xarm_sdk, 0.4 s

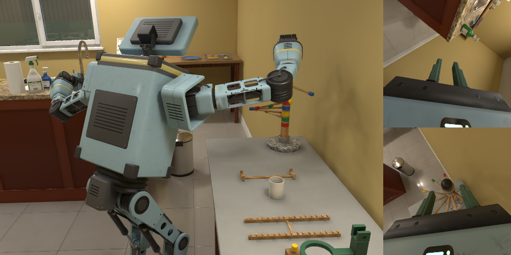R 645 -398 406, 65 21 -73, 31 -95 0, 60. L 363 782 265, 93 5 -38, 33 38 86, 27. Base. Camera -937 -1012 732, 74 57 -34, 60 -80 -3
right.set_servo_cartesian([645.1, -398.3, 406.1, 179.7, -42.7, 18.2])
right.set_gripper_position(464)
left.set_servo_cartesian([363.4, 781.8, 265.1, 113.6, 19.9, 101.4])
left.set_gripper_position(206)
base.move(0.0, 0.0, 0.0)

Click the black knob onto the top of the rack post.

right.set_servo_cartesian([571.5, -421.6, 410.2, 179.9, -42.6, 18.3])
left.set_servo_cartesian([363.6, 781.7, 265.1, 113.7, 19.9, 101.4])
